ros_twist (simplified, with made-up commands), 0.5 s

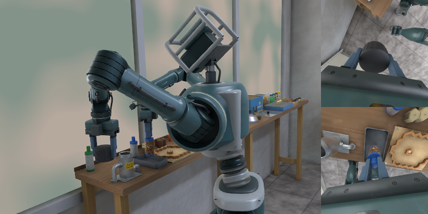R 353 -207 1024, 0 0 -100, 0 -100 0, 17. L 390 172 1053, 0 -1 -100, -100 6 0, 65. Base. Camera -115 1104 1379, 29 -94 -16, -96 -29 -5

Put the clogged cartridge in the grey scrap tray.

right_twist: {linear: {x: 0.000, y: 0.000, z: -0.032}, angular: {x: 0.00, y: 0.00, z: 0.00}}
right_gripper: {position: 0.000}
left_twist: {linear: {x: 0.000, y: 0.000, z: 0.000}, angular: {x: 0.00, y: 0.00, z: 0.00}}
left_gripper: {position: 0.057}
cmd_vel: {linear: {x: 0.000, y: 0.000}, angular: {z: 0.000}}
